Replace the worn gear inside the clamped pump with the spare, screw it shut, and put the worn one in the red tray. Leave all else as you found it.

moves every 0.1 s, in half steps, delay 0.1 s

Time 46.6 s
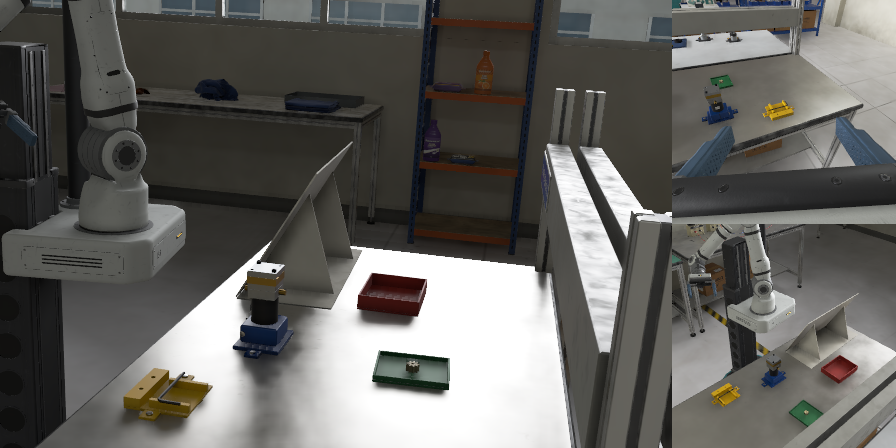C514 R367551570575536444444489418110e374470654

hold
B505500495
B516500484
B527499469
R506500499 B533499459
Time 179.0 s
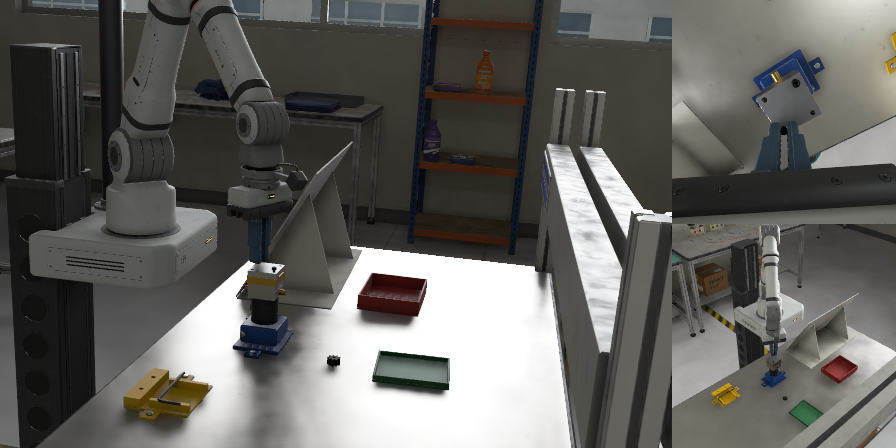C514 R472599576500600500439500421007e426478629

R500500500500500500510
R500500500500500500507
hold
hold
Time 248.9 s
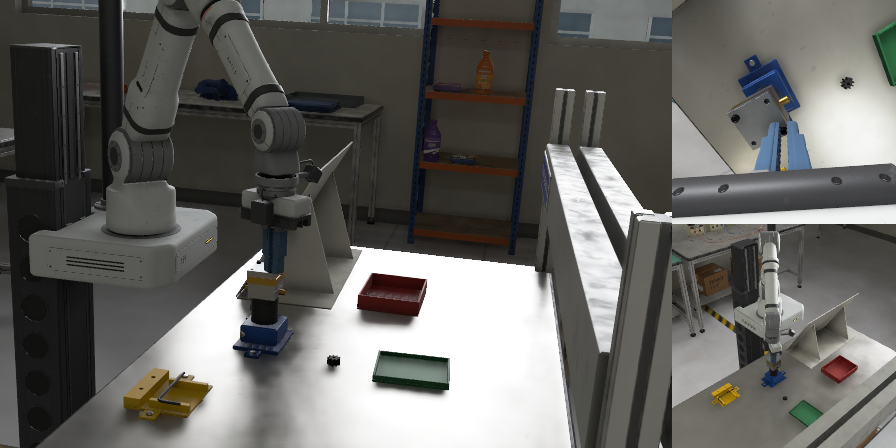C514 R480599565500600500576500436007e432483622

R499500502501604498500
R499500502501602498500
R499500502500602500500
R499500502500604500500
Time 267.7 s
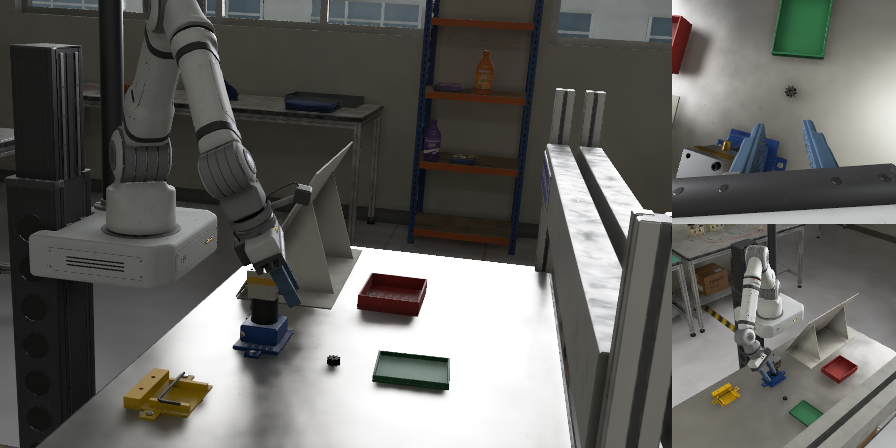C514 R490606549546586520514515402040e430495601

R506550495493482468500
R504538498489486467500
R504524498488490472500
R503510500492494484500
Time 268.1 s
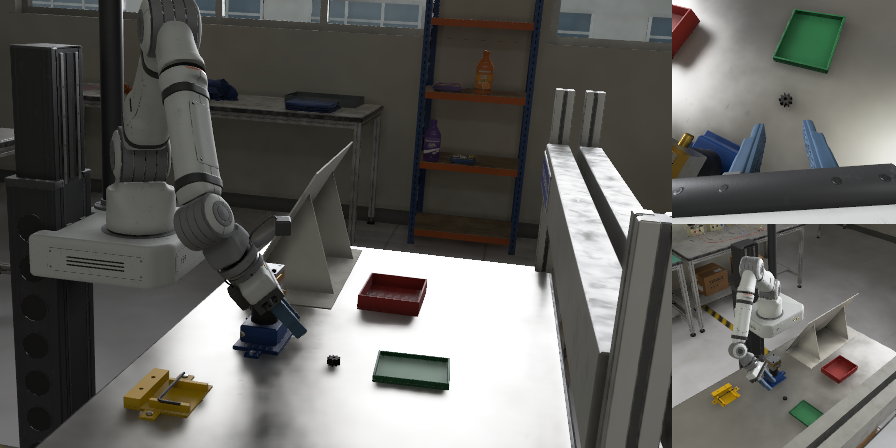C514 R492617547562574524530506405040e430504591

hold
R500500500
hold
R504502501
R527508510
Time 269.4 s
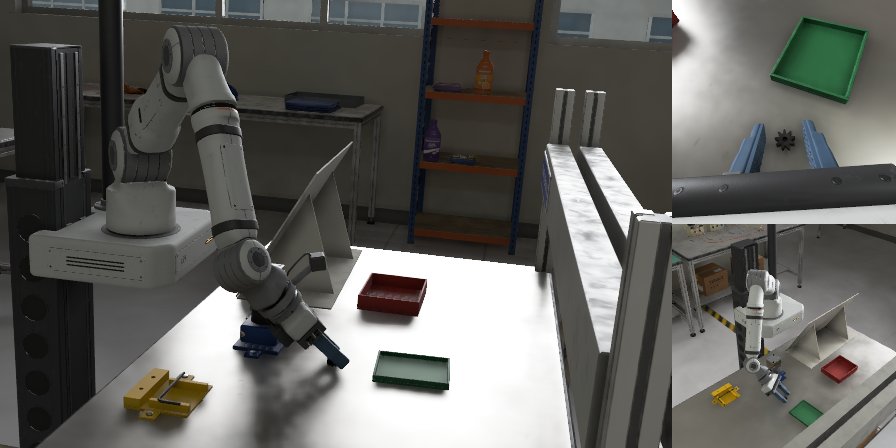C514 R509631553567571523533500405040e442514588

hold
R498500499500500500460
hold
hold
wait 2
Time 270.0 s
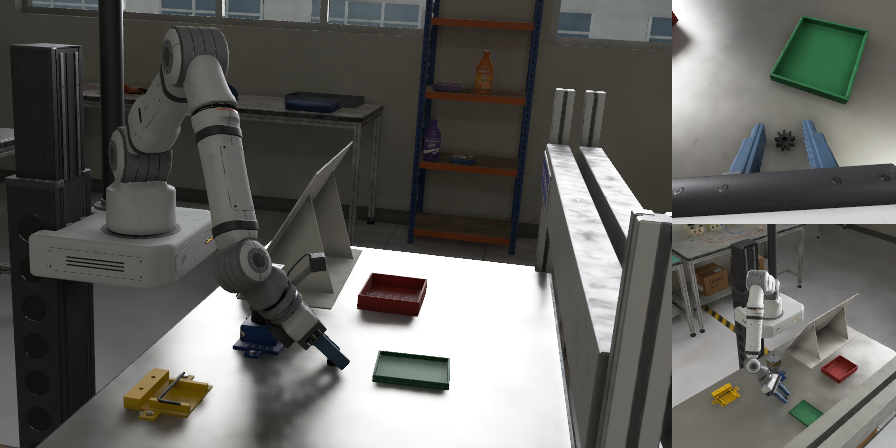C514 R509631553567571523533500405040e441514588

hold
hold
hold
hold
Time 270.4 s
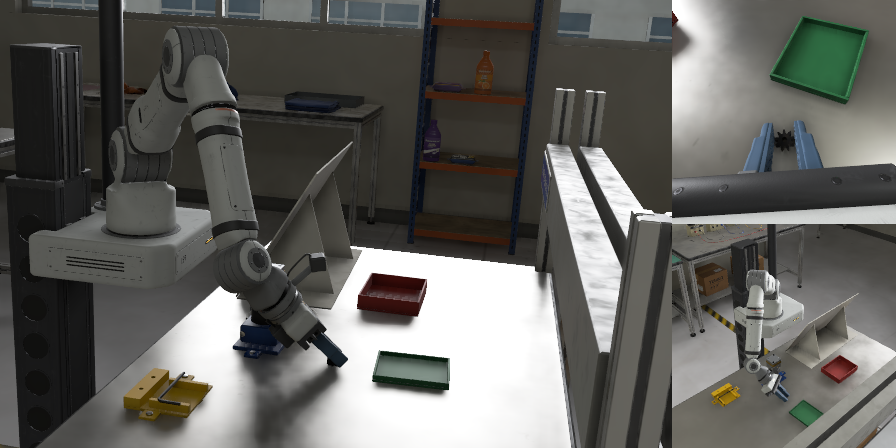C514 R509631553567571523533500405021e441514588

hold
R500496500
R500486500
R503472502498498499500
R515458510495496497500
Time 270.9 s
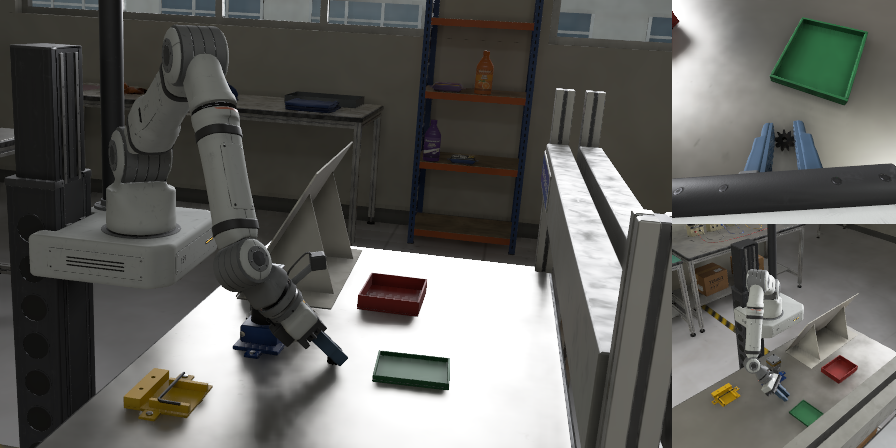C514 R509630553567571523533500405020e441514588

R532452520492492494500
R554456538490488493500
R571464553492482494500
R574472565495480497500
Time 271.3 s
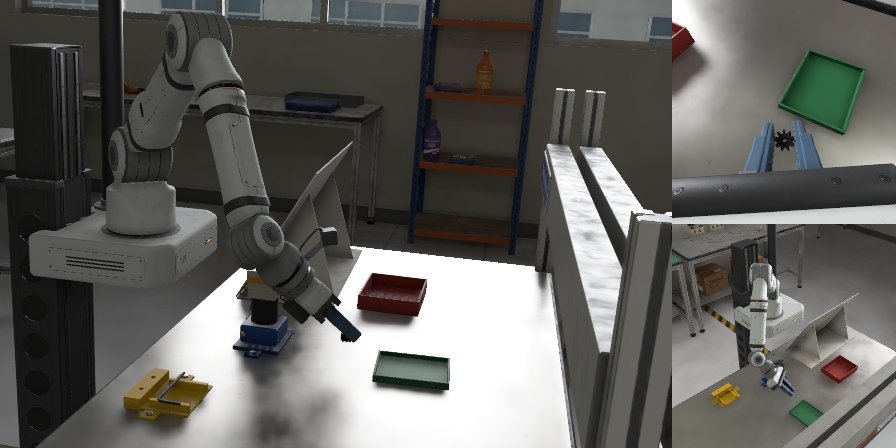C514 R516621558568570523538494408020e443508594

R571480573495480497500
R566484579497480498500
R557486585500480497500
R547488592501480498500
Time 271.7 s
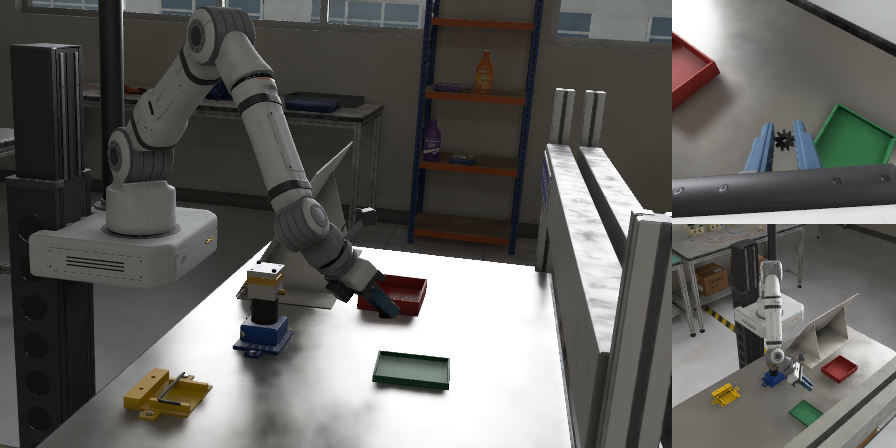C514 R531616573565569531551490415020e451506602

R537488597500482500500
R526490602502482501500
R516492602502482501500
R505494604503482502500
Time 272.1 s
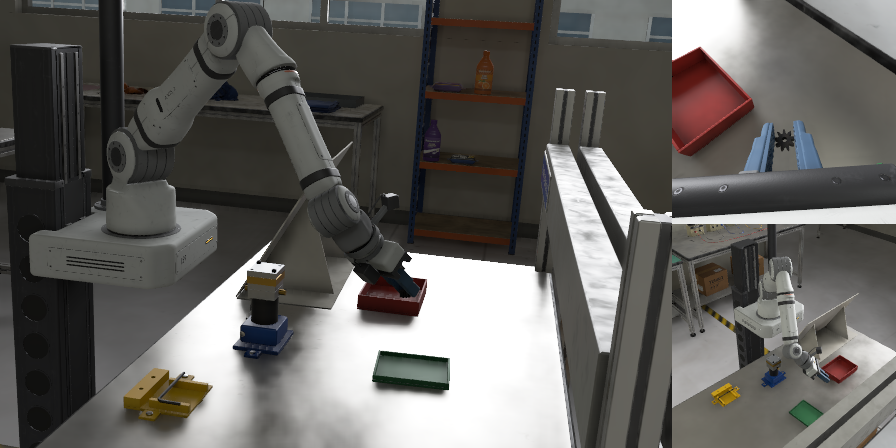C514 R539614595560569540563490423020e457503611

R496498605504482505500
R489508602504482508500
R484520594506484509500
R484530567507490507500
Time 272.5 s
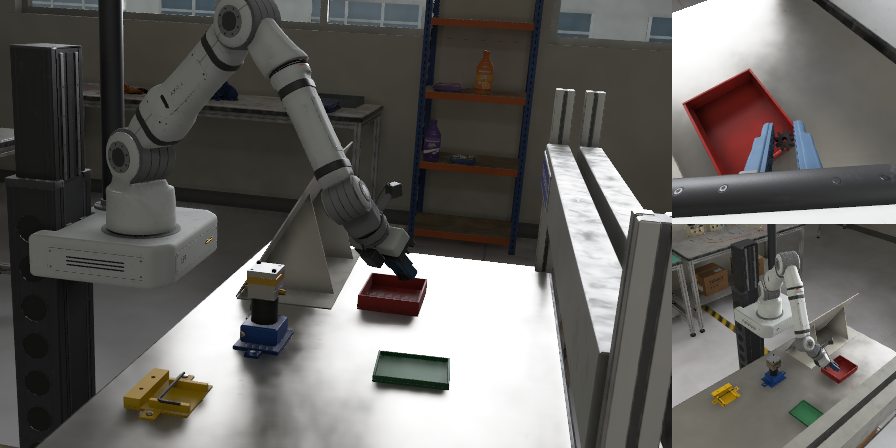C514 R539614617552570549573494432020e459499621

R489532536505494506500
R495520514
R499506504
hold
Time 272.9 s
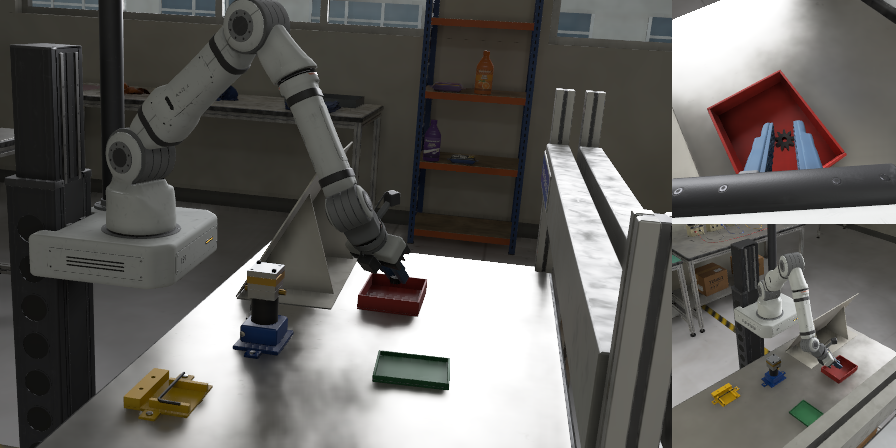C514 R536620627546571554577500436020e463501623

hold
hold
hold
R494516498
R490534497
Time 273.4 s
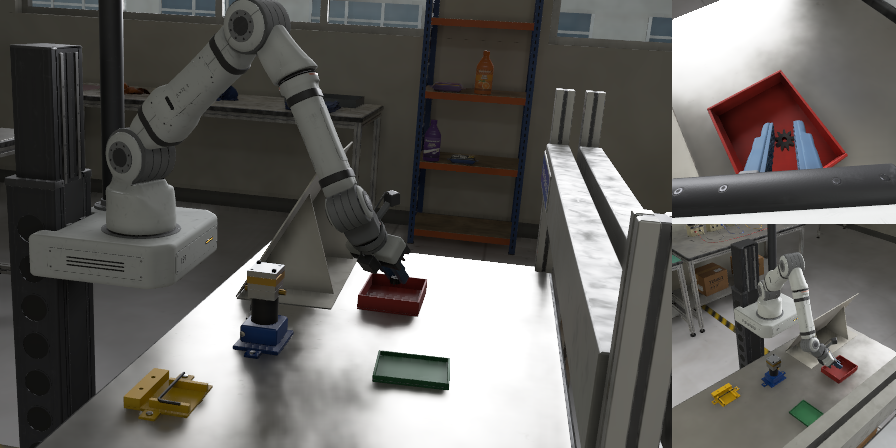C514 R536619627546571554577499436020e463501623

R494540498502500501500
R498534499
R500526500
R500516500
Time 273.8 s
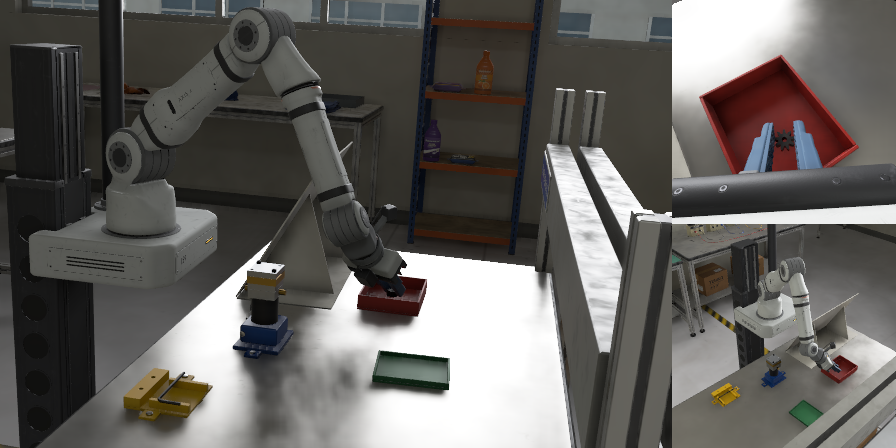C514 R535627627545570555577500436020e466506620

R500510500
R499506502
hold
R498500499
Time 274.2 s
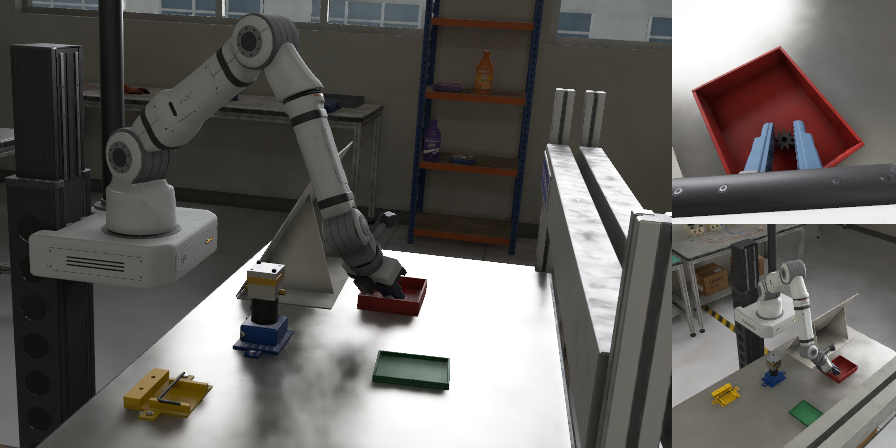C514 R535630627545571554577500436020e467508619

hold
R500500500
R500500500500500500514
hold
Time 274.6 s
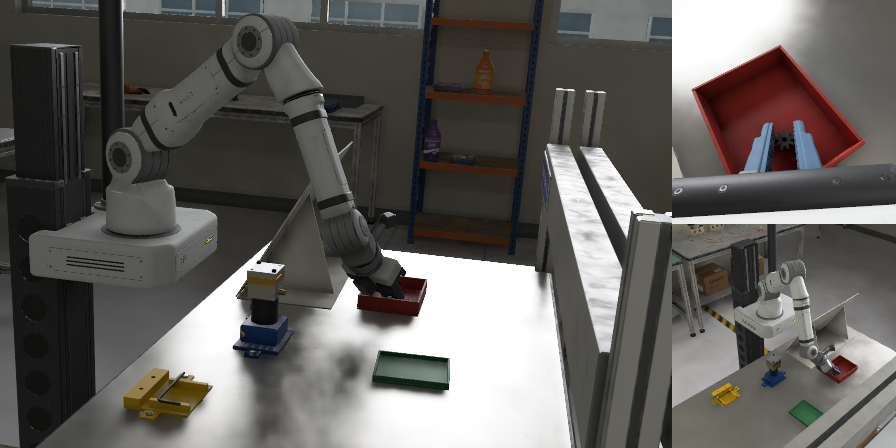C514 R535630627545571554577500436020e467508619

hold
hold
R499496502
R499478502
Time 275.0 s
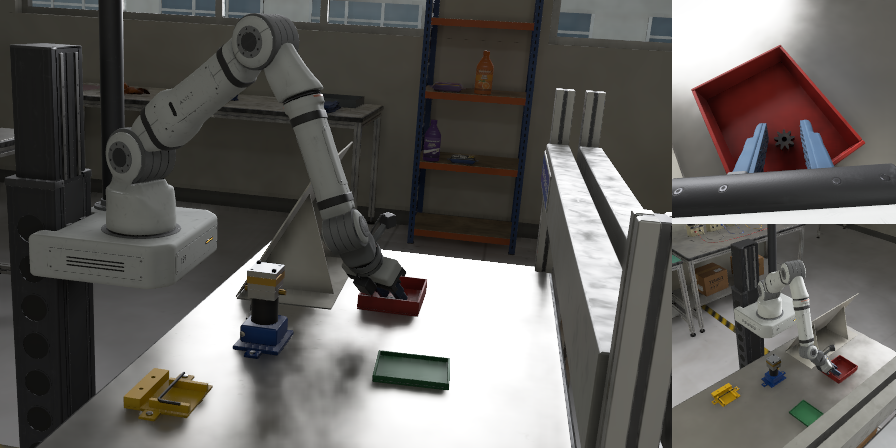C514 R535630627545571554577500436034e467508619

R500456500
R500430500
R500414500
R499406502
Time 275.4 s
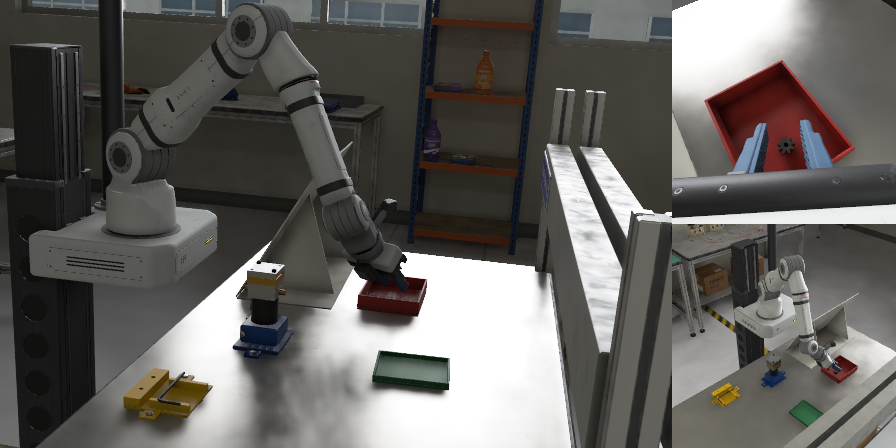C514 R535621627546571554577500436034e463502622

R499410502
R499426502
R500446500
R500472500
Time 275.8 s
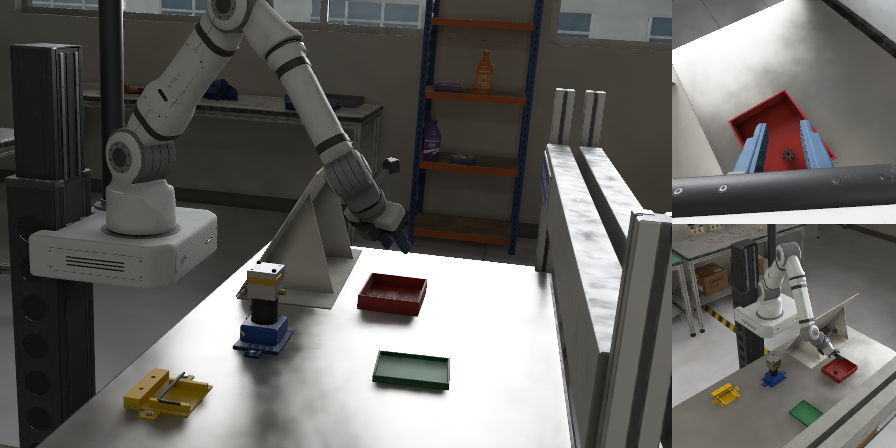C514 R535602627546571554577500436034e454491628

hold
hold
hold
hold
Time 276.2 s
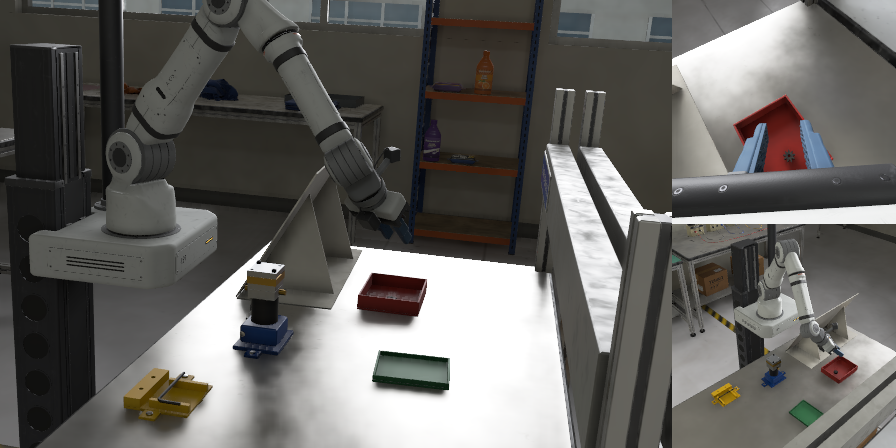C514 R535599627545571554577500436034e452490629

hold
hold
hold
hold
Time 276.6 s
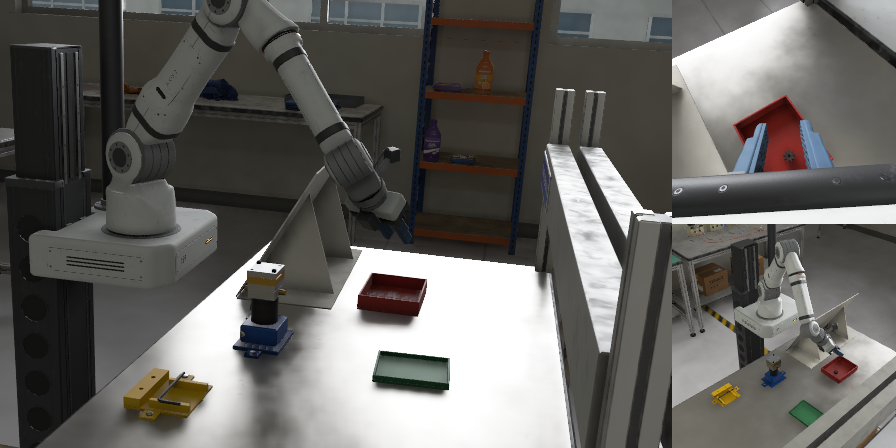C514 R535599627545571554577500436034e452490629

hold
hold
hold
hold
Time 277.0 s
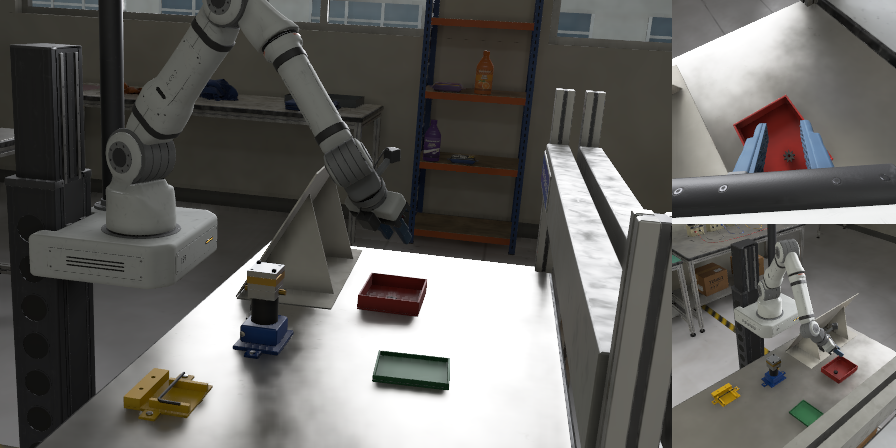C514 R535599627546571554577500436034e452490629

done
